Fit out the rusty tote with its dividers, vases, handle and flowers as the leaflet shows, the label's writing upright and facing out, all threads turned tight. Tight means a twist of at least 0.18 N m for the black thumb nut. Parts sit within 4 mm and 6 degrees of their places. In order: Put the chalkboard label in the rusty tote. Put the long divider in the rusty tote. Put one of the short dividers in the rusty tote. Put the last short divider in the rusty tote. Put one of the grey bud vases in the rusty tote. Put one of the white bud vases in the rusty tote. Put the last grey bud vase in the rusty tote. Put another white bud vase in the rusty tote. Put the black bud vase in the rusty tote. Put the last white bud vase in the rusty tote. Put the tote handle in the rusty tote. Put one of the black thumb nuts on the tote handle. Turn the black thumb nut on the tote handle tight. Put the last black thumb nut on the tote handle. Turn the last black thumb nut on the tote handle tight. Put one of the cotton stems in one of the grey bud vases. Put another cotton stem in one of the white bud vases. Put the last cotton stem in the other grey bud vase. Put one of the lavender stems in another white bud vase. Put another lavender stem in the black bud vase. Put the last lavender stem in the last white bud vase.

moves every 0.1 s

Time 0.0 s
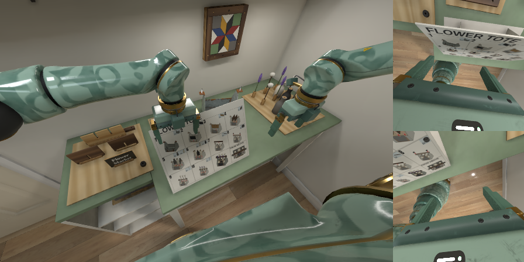C550 R582599328500600499594500535110e619503282 L486596317499600500593501536110e425535281 E480550

hold
E509497
E532491
E565482
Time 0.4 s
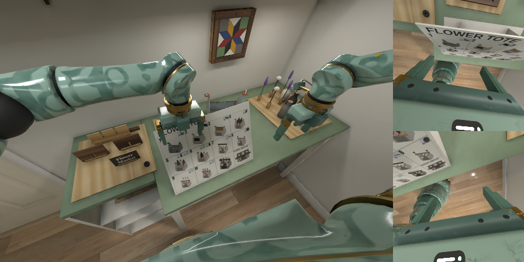C549 R589599322500600499596500528110e623503273 L492596318499600500596501529110e429535286 E484549

E598472
E623465
E635461
E633462
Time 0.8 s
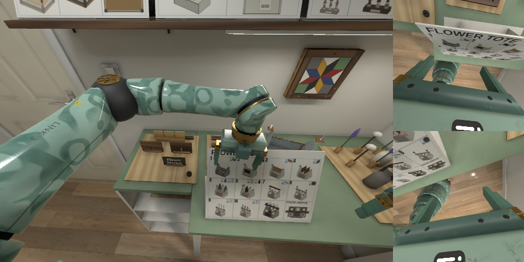C541 R625603266500600499597500478110e630507207 L539600310499600500598501478110e467539314 E513540

E617467
E588475
E553485
hold
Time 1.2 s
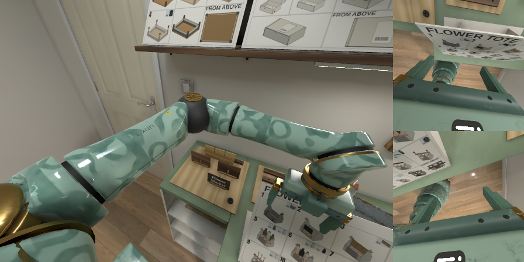C535 R631605219500600499583500444110e615509162 L567602291499600500583501445110e501541320 E534534

hold
hold
hold
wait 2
L496493507500495500500
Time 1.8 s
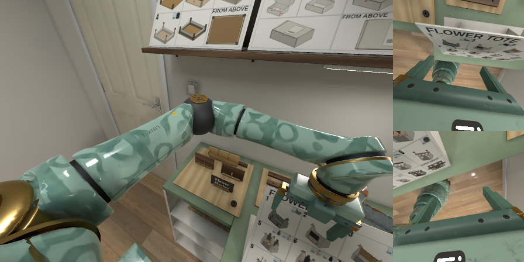C535 R631606216500600499582500443110e614509160 L568602290499600500582501443110e503542320 E535534

L492487516500489500500
R499499500 L488484523500484500500
L486485527500482500500
L485490530500481500500
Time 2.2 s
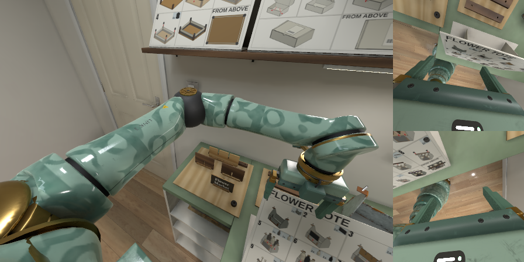C535 R631605216500600499582500443110e614509160 L564596299500600500592500462110e496538324 E535534

L484496532500481500497
L484503532500481500500
L484508532500481500460
L484513531500481500460
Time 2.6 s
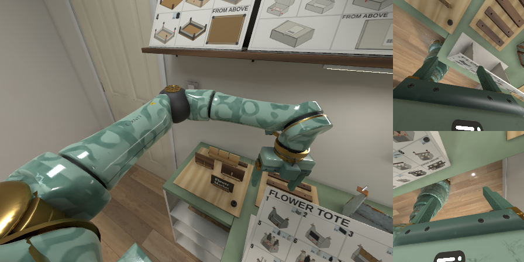C535 R631605216500600499582500443110e614509160 L557597312500600500599500490077e487539330 E535534

L485517530500481500460
L486520528500481500469
L487521527500481500500e484518507
L487522526500481500500
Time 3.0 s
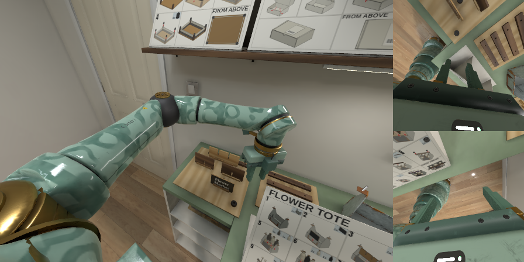C535 R631605216500600499582500443110e614509160 L550605325500600500598500518036e479546334 E535534

L488524524500481500500
L488525523501482500500
L488525524501482500500
L489526523500481500500
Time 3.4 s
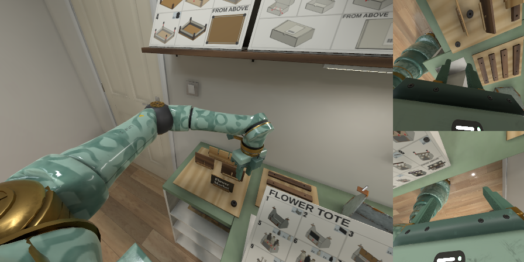C535 R631605216500600499582500443110e613509160 L545616335500600500589500545036e474553335 E535534

L489526523500481500500
L489527522500481500500
L489527521500481500500
L489528521500481500500
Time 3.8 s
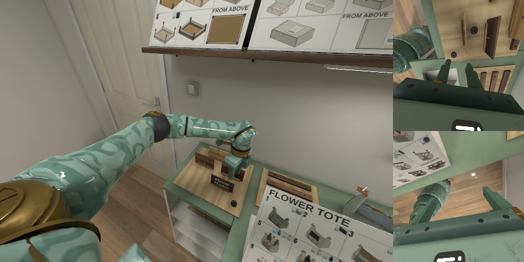C535 R631605216500600499582500443110e613509160 L541626343499600499575501566036e470560335 E535534

L490527521501482500500
L491524519501484499500
L492520515501486499500
L495513510500491500500
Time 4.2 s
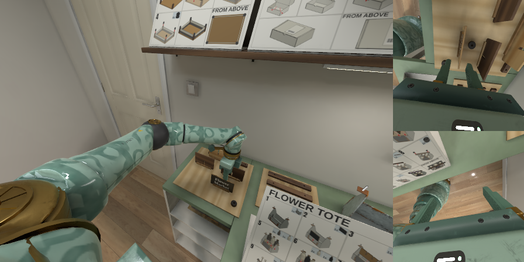C535 R631605216500600499582500443110e613509160 L536638353500600500554500584036e469566334 E535534

L497507505500495500500
L499503502
L499501501500499500500
L500500500
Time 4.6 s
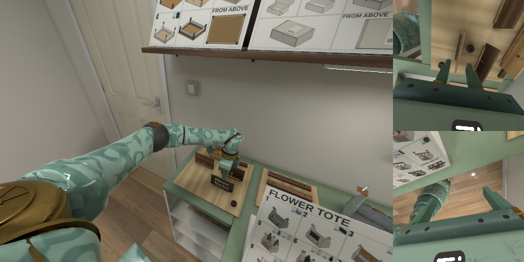C535 R631605216500600499582500443110e613509160 L535641354500600500550500587036e469568334 E535534

hold
hold
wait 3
L499499499
hold
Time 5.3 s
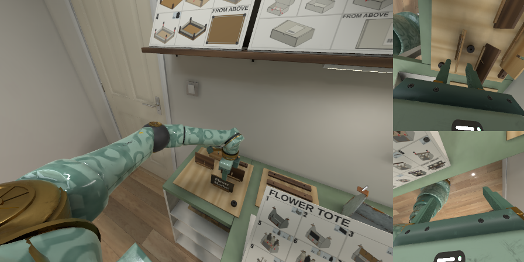C535 R631605216500600499582500443110e613509160 L536641354500600500550500587036e469568334 E535534

hold
hold
L500509500501499500500
L501518500
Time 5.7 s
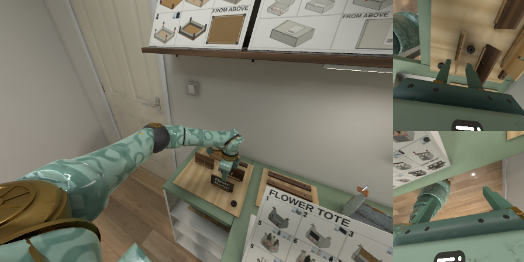C535 R631605216500600499582500443110e614509160 L536642354500600500549500587036e469568333 E535534

L501520499
L500515500500499499500
L500510500
L500505500
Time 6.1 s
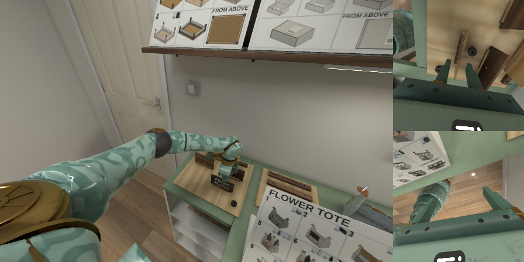C535 R631605216500600499582500443110e614509160 L536649354500600500548500588036e471572332 E535534

L500503499
hold
hold
L499500500500500500464
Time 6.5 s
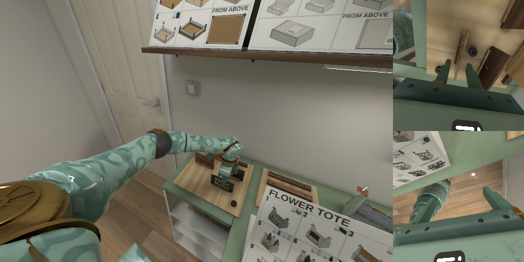C535 R631605216500600499582500443110e613509160 L536650354500600500548500588036e471573332 E535534

hold
L500500500
hold
hold
hold
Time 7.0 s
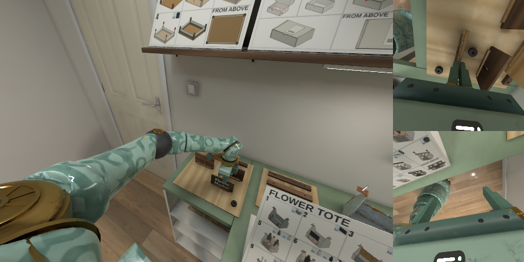C535 R631605216500600499582500443110e614509160 L536650354500600500548500588004e471573332 E535534

L500487500
L500473500
L498459499500496500500e491482507
L497451497500491500500
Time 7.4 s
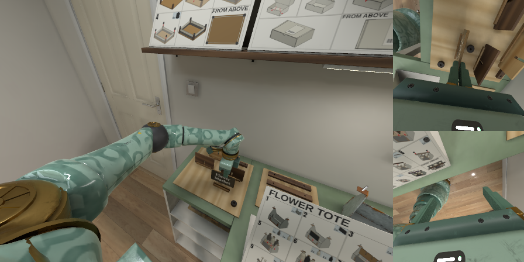C535 R631606216500600499582500443110e614510160 L536637354501600501544499590004e468568334 E535534

L497446496499488500500
L497445496499487501500
L497448496499488501500
L497454495499489501500
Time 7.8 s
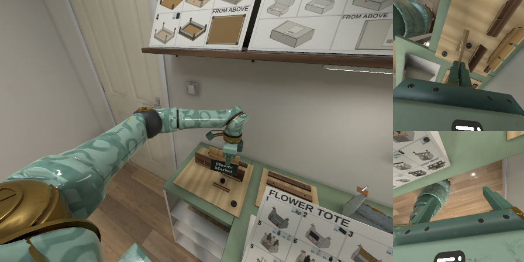C535 R631606216500600499582500443110e614510160 L535615352501600500528500596004e464557337 E535534

L498466496500492500500
L499478498500495500500
L499490499
hold
